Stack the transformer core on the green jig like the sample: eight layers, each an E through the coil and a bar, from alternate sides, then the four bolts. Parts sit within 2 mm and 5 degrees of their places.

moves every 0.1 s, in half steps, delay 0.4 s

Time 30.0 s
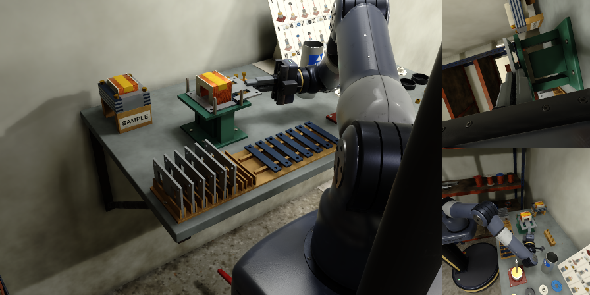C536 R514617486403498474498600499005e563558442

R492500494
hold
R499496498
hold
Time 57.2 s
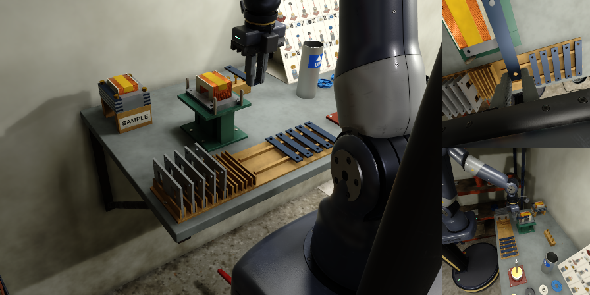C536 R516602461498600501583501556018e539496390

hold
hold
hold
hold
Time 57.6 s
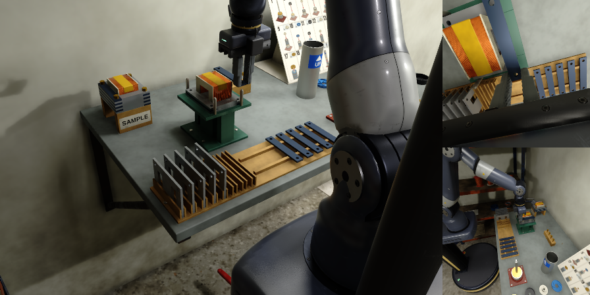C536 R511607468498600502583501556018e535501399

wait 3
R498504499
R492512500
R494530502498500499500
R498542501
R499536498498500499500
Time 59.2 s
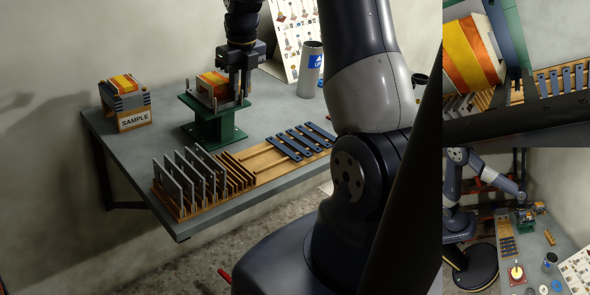C536 R509616468500600499583501556024e532505404

R501476498
R504454493500500500493
R516446468502500501500
R522454441505502503500
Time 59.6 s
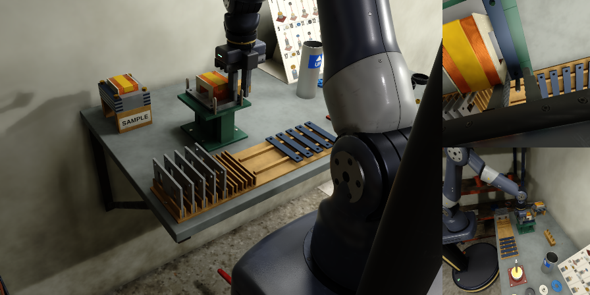C536 R509616468500600499583501556023e532505404

R504478420508502506500
R476504411513500509500
R460516407515498510500
R455518409516500512500
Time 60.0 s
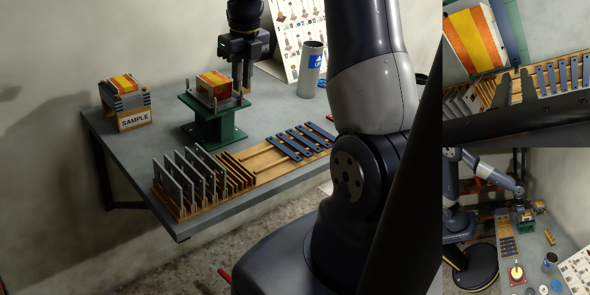C536 R511607463499600500583501556016e534501399

R452518408517500514500
R455518409516500512500
R456522413516500512500
R458526419516500512500
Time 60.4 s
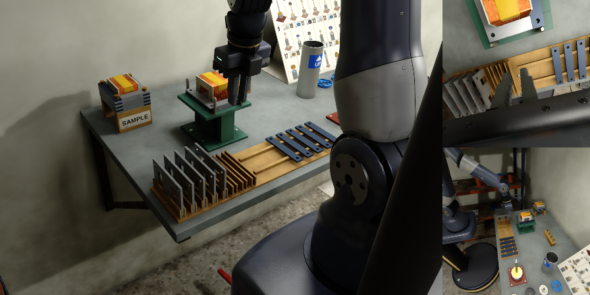C536 R506607444493599510583500556016e537493383

R472532446510500507500
R489536476503500503500
R496526493
hold
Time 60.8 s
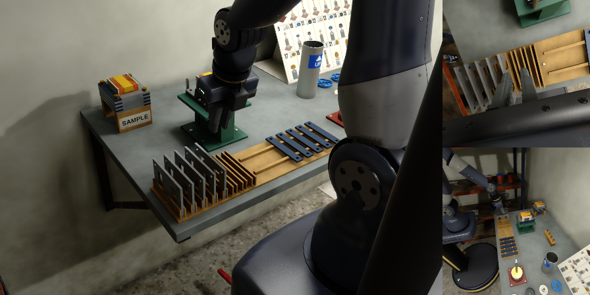C536 R496612425484596523583500555016e538490370

hold
hold
hold
hold
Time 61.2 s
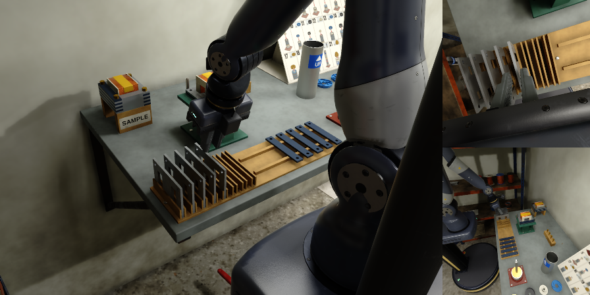C536 R493618419482595526583500555016e534490371

R502500501
R501500504
hold
hold
R502500499
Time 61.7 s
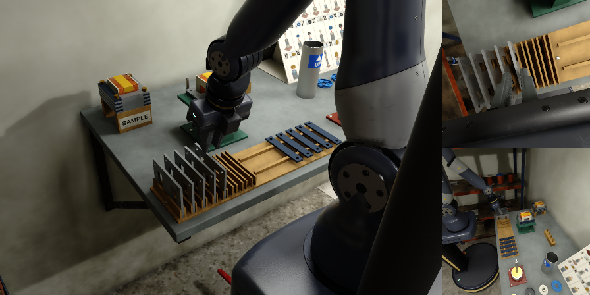C536 R493618419482595526583500555016e534490371

hold
R502508499
R502524499
R502534499
R502536499501500502500
R501528498
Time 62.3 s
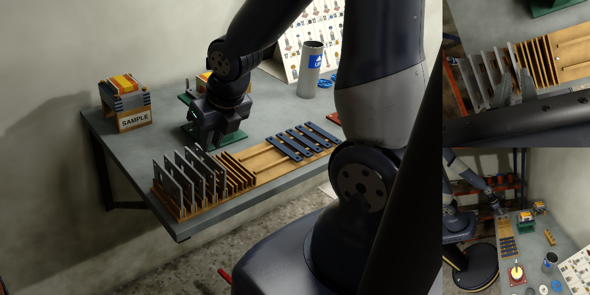C536 R493618420482595526583500555016e534490371

hold
R500502500
hold
R500498500500500500484
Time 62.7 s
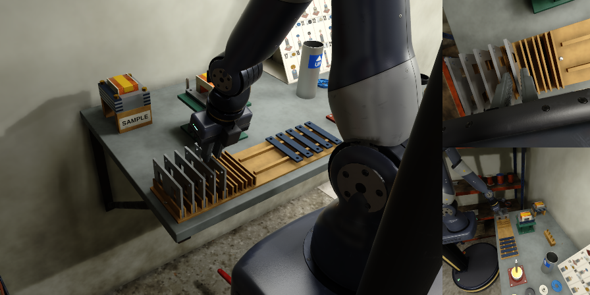C536 R493625420482595526583501555016e529493376

R502498499
hold
hold
hold
hold
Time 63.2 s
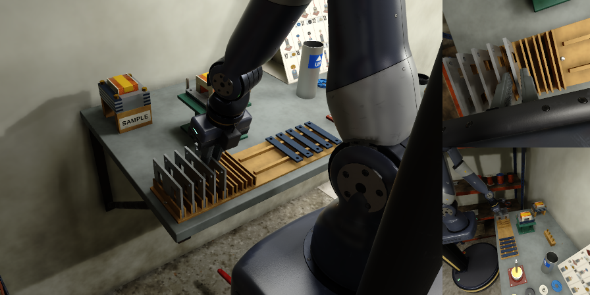C536 R493626419482595526583501555016e528493378

R502492499
R502478499
R501456502
R501436502
R518434511497500503500
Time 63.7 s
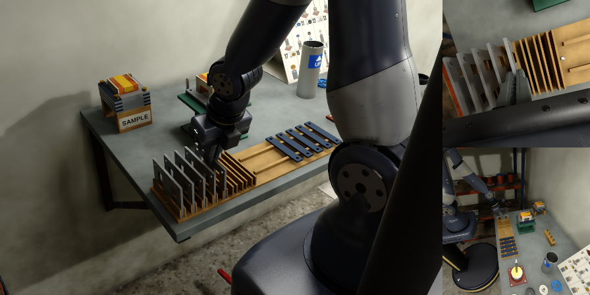C536 R493626419481595526583501555005e528493378

R547448532493500510500
R568460549489500518500
R576464559487500520500
R575464566486500525500
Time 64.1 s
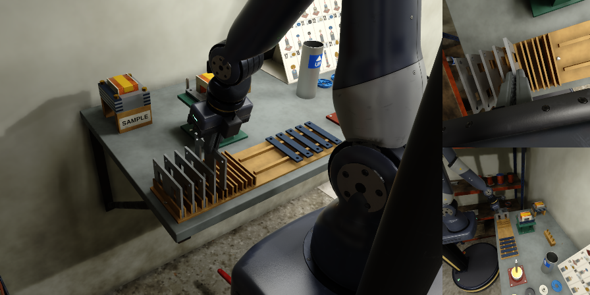C536 R493618420482595526583501555005e535490371

R574468568484500525500
R573470570483500526500
R572472575481500528500
R569476578482500530500
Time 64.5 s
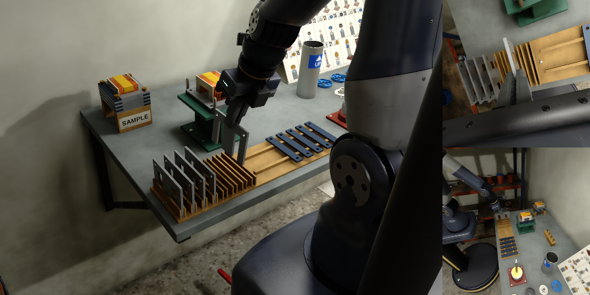C536 R506608429471594519583515554005e545488367

R562480578480500531500
R547482576478500531500
R521488571478500531500
R498496571478502533500
